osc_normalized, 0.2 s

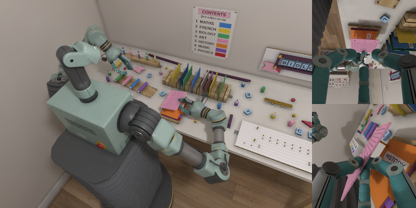R 408 -197 103, 23 96 -13, 1 -13 -99, 1, tips 0 -9 147, 6 5 146, -6 5 146. L 381 107 272, 6 -57 -82, 82 50 -29, 29, tips 0 23 147, 19 -11 147, -20 -11 147. Base. Camera -271 -497 996, 52 37 -77, 46 -88 -10

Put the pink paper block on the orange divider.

[-0.002, 0.001, -0.040, 0.000, 0.000, 0.000, 1.00, 0.000, 0.000, 0.000, 0.000, 0.000, 0.000, 0.000, 0.000, 0.000, 0.000, 0.000, 0.000, 0.000, 0.000, 0.000, 0.58, 0.000, 0.000, 0.000, 0.000, 0.000, 0.000, 0.000, 0.000, 0.000, 0.000, 0.000, 0.000]
